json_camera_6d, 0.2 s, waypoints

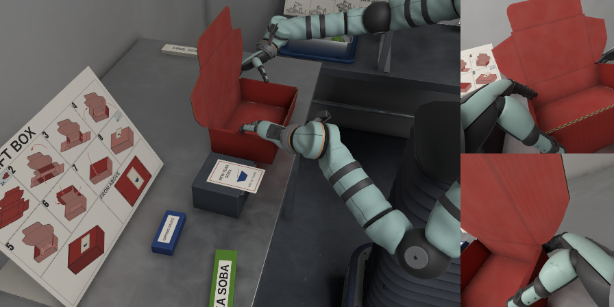R 57 -202 1262, 1 91 -41, -93 16 32, 81, tips 16 -12 103, 18 89 104, 3 90 106. L 82 -43 1069, -11 18 98, 92 38 4, 81, tips 13 10 103, 18 -88 105, 5 -93 104. Base. Camera 1556, -1 -75 -67
{"right": {"position": [0.057, -0.202, 1.262], "rotation": [-0.358, -0.382, -0.852, -0.933, 0.160, 0.321], "gripper": 0.081, "thumb": [0.016, -0.012, 0.103], "index": [0.018, 0.089, 0.104], "middle": [0.003, 0.090, 0.106]}, "left": {"position": [0.082, -0.043, 1.069], "rotation": [0.368, -0.906, 0.210, 0.923, 0.383, 0.036], "gripper": 0.081, "thumb": [0.013, 0.010, 0.103], "index": [0.018, -0.088, 0.105], "middle": [0.005, -0.093, 0.104]}, "base": [0.000, 0.000, 0.000]}

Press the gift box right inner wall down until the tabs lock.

{"right": {"position": [0.057, -0.201, 1.263], "rotation": [-0.354, -0.381, -0.854, -0.935, 0.156, 0.318], "gripper": 0.078, "thumb": [0.010, -0.003, 0.104], "index": [0.018, 0.083, 0.105], "middle": [0.003, 0.086, 0.105]}, "left": {"position": [0.081, -0.040, 1.072], "rotation": [0.359, -0.909, 0.211, 0.928, 0.372, 0.024], "gripper": 0.077, "thumb": [0.012, 0.004, 0.104], "index": [0.018, -0.085, 0.105], "middle": [0.002, -0.084, 0.105]}, "base": [0.000, 0.000, 0.000]}
